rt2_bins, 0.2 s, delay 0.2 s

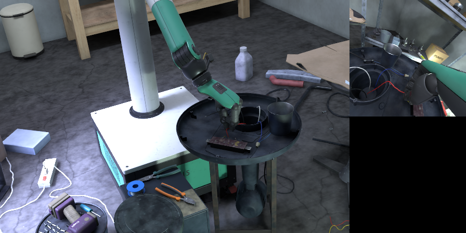R 464 99 498, -2 5 -100, 90 43 0, 0, tips 22 49 154, 25 66 155, 9 54 86. Camera 1606 -486 1303, -81 29 -51, 39 91 -11

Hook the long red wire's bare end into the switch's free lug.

0 128 128 128 128 128 128 241 128 124 128 128 132 128 128 128 130
